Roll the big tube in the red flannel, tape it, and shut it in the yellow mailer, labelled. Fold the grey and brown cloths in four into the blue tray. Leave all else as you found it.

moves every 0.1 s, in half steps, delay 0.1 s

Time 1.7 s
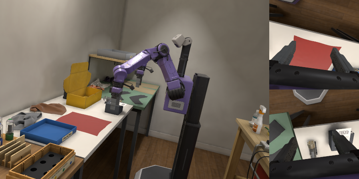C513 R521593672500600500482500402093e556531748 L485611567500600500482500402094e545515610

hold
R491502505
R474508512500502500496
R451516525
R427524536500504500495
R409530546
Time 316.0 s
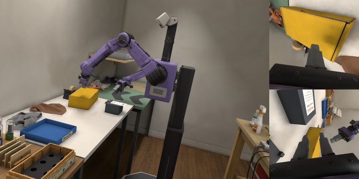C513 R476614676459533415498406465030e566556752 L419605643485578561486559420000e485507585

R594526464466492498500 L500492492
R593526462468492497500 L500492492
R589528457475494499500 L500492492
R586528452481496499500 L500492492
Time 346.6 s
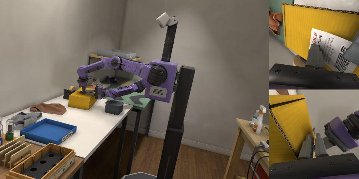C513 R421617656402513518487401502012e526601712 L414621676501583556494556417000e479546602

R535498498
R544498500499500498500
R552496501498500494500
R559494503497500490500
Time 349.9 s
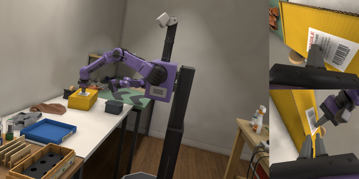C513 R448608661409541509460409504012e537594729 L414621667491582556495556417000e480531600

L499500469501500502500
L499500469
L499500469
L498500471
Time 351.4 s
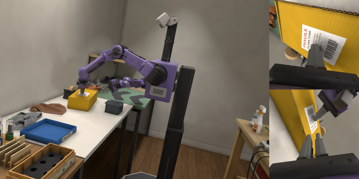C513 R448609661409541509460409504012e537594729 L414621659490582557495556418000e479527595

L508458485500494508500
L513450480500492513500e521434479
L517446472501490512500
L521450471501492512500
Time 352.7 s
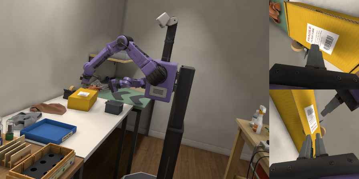C513 R448608661409541509460409504012e537594729 L417609654480580556495556418000e484511590

L492528488498502494500
L491532484500502492500
L492534486500502492500
L493534492500500494500
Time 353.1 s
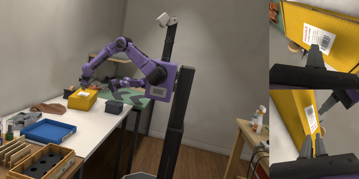C513 R448608661409541509460409504012e537594729 L417613652482581556496556417000e482514590

L495534497
L497532503
L497526505
L499520504
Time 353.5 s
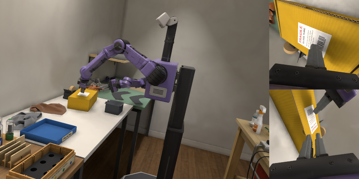C513 R448608661409541509460409504012e537594729 L416618651485582556497556417000e480518590

L499516502
hold
L500508500e494506493
hold
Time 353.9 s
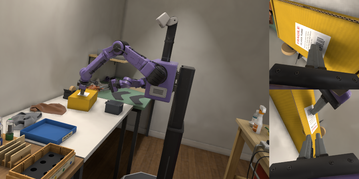C513 R448608661409541509460409504012e537594729 L415621652485582556497556417000e479520591

L500504500
hold
hold
L501502502
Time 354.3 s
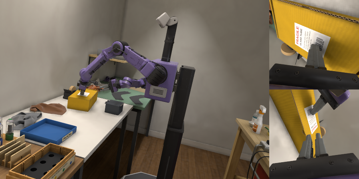C513 R448608661409541509460409504012e537594729 L415621652485581556497556417000e478521590

L502502506
L501502510
L501502518
L500502523
L500502529
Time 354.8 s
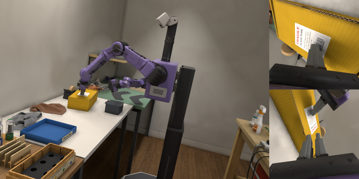C513 R448608661409541509460409504012e537594729 L415621652485582556497556417000e479521591

L500500529
L501500531
L503500530
L501500531
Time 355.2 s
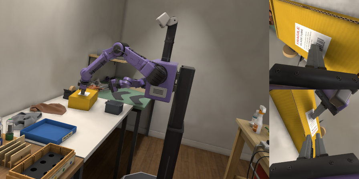C513 R448608661409541509460409504012e537594729 L415622657485582556497556417000e480523594

L501500531
L501500531
L500500527
L501500525
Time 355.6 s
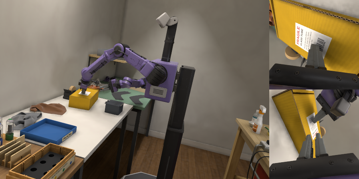C513 R448608661409541509460409504012e537594729 L416621661485582556497556417000e481525597

L499500519
L500500515
hold
hold
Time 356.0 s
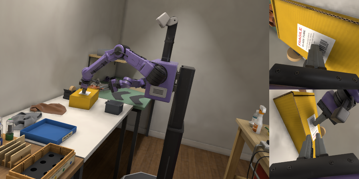C513 R448608661409541509460409504012e537594729 L416621665485582556497556417000e482526600

hold
hold
L500494500
L500488500e500492494
L501478496501498502500
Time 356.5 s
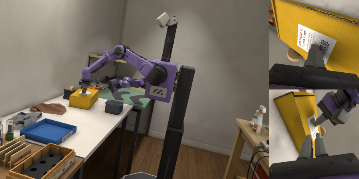C513 R448609661409541509460409504012e537594729 L416621665485582556497556417000e482526600

L505470488
R500498500 L512458476500496506500
L516446464500494508500
L521440450499494511500
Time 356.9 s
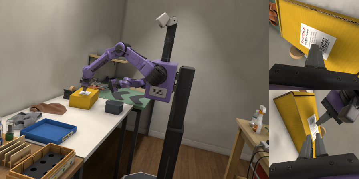C513 R448609661409541509459409504012e537594729 L416617663483581556497556417000e483522598

L527440444501494510500e523416450
L526450446500494508500e518428449
L522462456500496506500e514446454
L515476473
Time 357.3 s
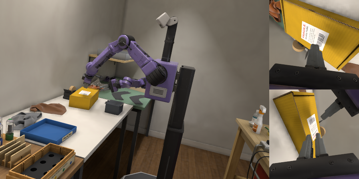C513 R448608661409541509460409504012e537594729 L420608655476580555497556417000e486510592

hold
L503496495
hold
L499500498
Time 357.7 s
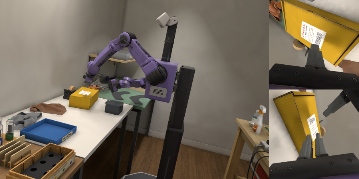C513 R448608661409541509460409504012e537594729 L421606653475580555497556417000e488506588

hold
hold
hold
L499500498501504502500
L501502496502508506500
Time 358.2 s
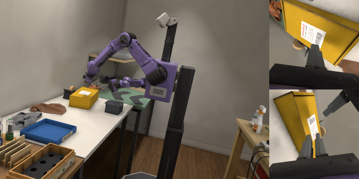C513 R448608661409541509460409504012e537594729 L421606653475580555497556417000e488506588

L500504492504514507500
L500504487505518511500
L497504484506524515500e469510445
L496504480508528519500e466512435
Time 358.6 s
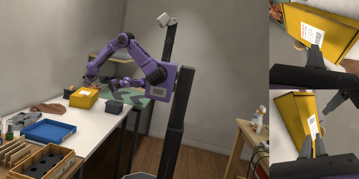C513 R448608661409541509460409504012e537594729 L421606651476577559487557419000e484507582

L495504475507532525500e463518423
L493502471509534529500e461524409
L492502465508536535500e459532397
L486496458510538541500e462538386
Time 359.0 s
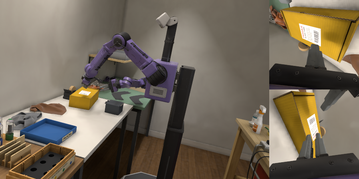C513 R448608661409541509460409504012e537594729 L420607647476571566465557426000e478510569

L478494448507534546500e468542378
L453480424499520554500e482538370
L423466387484494553500e502520374
L407456354470468540500e524494391
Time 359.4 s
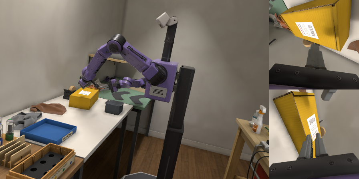C513 R448608661409541509460409504012e537594729 L416605639470564571444548433000e474514555

L416452335458450521500e538472416
L444456331454440501500e546456438
L480460333452440485500e551450454
L515466339454442470500
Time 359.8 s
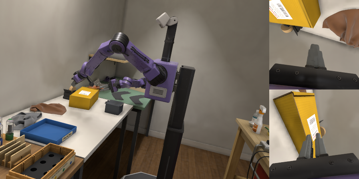C513 R448608661409541509460409504012e537594729 L403598612446572543462525411000e481510538

L546468353457448461500
L572470368463454453500
L592468387468462449500
L604468407474470447500e553460480
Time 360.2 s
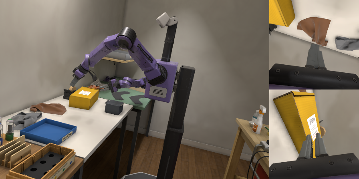C513 R448608661409541509460409504012e537594729 L410593593454587517487512402000e487505534

L611466425478478448500e550462485
L610464442483484451500e547466488
L606464456488490453500e540474488
L594466466492492459500e535480490
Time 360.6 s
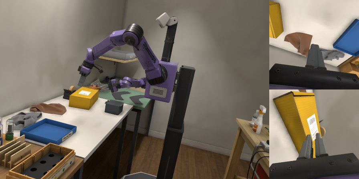C513 R448608661409541509460409504012e537594729 L428588580480598502501503400000e497498529

L581470476496496464500e529484491
L564474483498498471500
L547480488498500478500
L529488493
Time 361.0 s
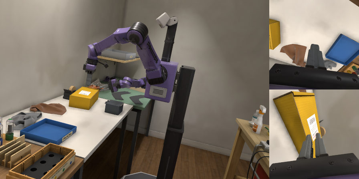C513 R448608661409541509460409504012e537594729 L439584577495600501502501400000e500496528

hold
hold
hold
hold
hold
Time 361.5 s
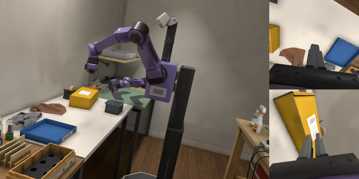C513 R448608661409541509460409504012e537594729 L441583577500600500502500400000e501496527

R497496497501498502500
R491486490500494506500
R484474480501490512500e488490501
R476458468504482520500e482484503
R470444455504476526500e475474505
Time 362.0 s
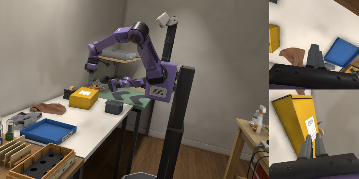C513 R446606659407537506463407502012e537594729 L441583577500600500502500400000e501496528

R466432443505468532500e469466509
R466420429506460536500e465458510
R473412414508452539500e462450511
R479406402510444541500e460440512
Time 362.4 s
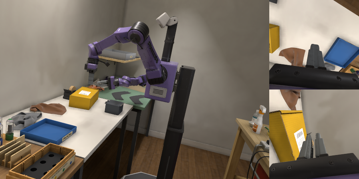C513 R441596650403522492479402495012e532589730 L441583577500600500502500400000e501496528

R491408392512436540500e458430512
R506414386518430539500e458422514
R522426383521424536500e460414514
R539442384528418531500e464406513
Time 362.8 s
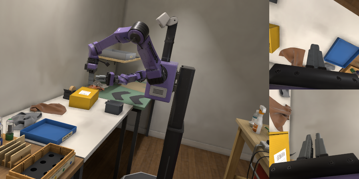C513 R440582634408503461503401485012e526580732 L441583577500600500502500400000e501496528

R552462393533416526500e469396513
R564484408541414517500e474390510
R571508431549416511500e483386511
R574530459557420502500e490384509
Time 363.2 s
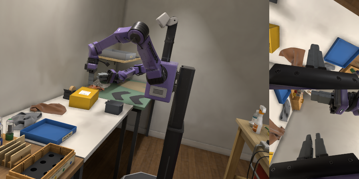C513 R448576616436503423528408473012e519561734 L441583577500600500502500400000e501496528

R572548491565426495500e498384507
R566562526572434489500e504378501
R557570560579444485500e512380499
R547570595582454482500
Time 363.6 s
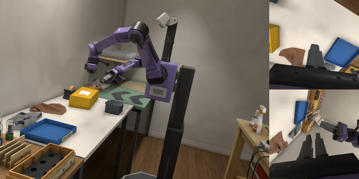C513 R458583616465529411538418458012e519548734 L441583577500600500502500400000e501496528

R538560622586462479500
R531550647587472478500e534394494
R522534667587482476500e539400492
R517518678584492479500e543410491
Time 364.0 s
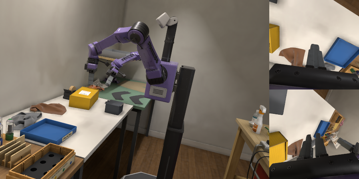C513 R464593637488571431541441431012e524528734 L441583577500600500502500400000e501496528

R514500681580498481500e545416489
R514484680576504484500e547424488
R513472671571506485500e544432487
R512464659565510487500e542442488
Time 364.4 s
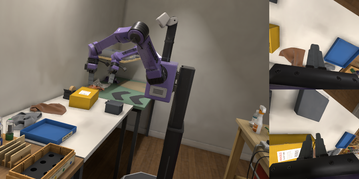C513 R466593661494591460538465414012e530519734 L441583577500600500502500400000e501496528

R513460642555510488500e536450487
R513458621547510490500e532460488
R511460601539510492500e526468490
R511468578532508495500
